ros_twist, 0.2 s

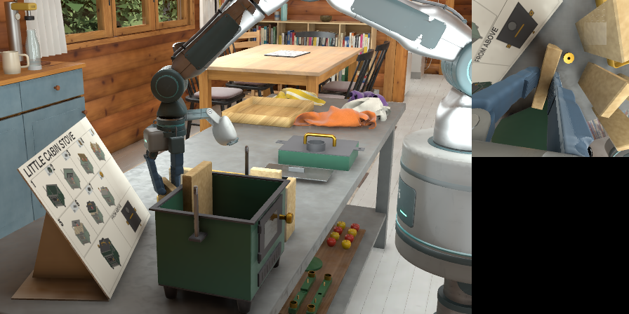R 697 6 121, 0 0 -100, -88 -47 0, 20. Base. Camera 479 1291 590, 5 -96 -29, -100 -5 0

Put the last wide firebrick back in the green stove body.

twist: {linear: {x: 0.000, y: 0.001, z: 0.006}, angular: {x: 0.00, y: 0.00, z: 0.00}}
gripper: {position: 0.000}
cmd_vel: {linear: {x: 0.000, y: 0.000}, angular: {z: 0.00}}
